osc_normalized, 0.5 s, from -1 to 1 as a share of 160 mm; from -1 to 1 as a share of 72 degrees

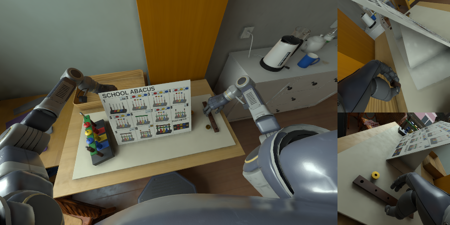R 445 -353 49, 0 0 -100, 1 100 0, 46, tips 15 17 125, 23 77 126, 6 78 125, -10 40 66, -21 39 60. L 593 201 107, 0 0 -100, -10 99 0, 9, tips 15 -34 124, 24 -58 125, 6 -59 125, -10 -40 60, -21 -39 55. Base. Head -11 57. Camera 103 -15 689, 53 -11 -84, -20 -98 0

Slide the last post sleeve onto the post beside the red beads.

[0.000, 0.002, 0.001, 0.000, 0.000, 0.000, 0.04, 0.000, 0.000, 0.000, 0.000, 0.000, 0.000, 0.000, 0.000, 0.000, 0.000, 0.000, 0.000, 0.000, 0.000, 0.000, -0.174, 0.472, 0.550, 0.003, -0.004, 0.215, 1.00, -0.005, 0.008, 0.000, 0.000, 0.000, 0.000, 0.000, 0.000, 0.000, 0.001, -0.009, -0.018, -0.008, -0.008, -0.016, 0.000, 0.000, 0.000, 0.000, 0.000]
